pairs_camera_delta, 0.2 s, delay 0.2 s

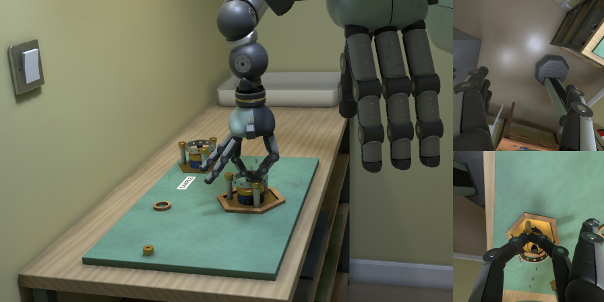R 58 47 1248, 7 95 32, -100 7 1, 0, tips 0 -8 144, 23 94 137, 0 6 146, -23 105 127. L 129 -25 544, 6 95 32, -9 -32 95, 126, tips 0 76 145, 23 -74 147, 0 -74 147, -23 -74 147. Base. Camera 540, -6 -95 -32

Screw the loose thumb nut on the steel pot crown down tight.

R: position x=-1 y=-3 z=-2 rotation rx=-1.0 ry=-17.1 rz=-6.0 grip=+1 thumb thumb_x=+0 thumb_y=+3 thumb_z=-1 index index_x=+0 index_y=+4 index_z=-4 middle middle_x=+0 middle_y=-3 middle_z=-1 ring ring_x=+0 ring_y=+1 ring_z=-1 | L: position x=-1 y=+0 z=+0 | base forward=+0 left=+0 turn_left=+0.0
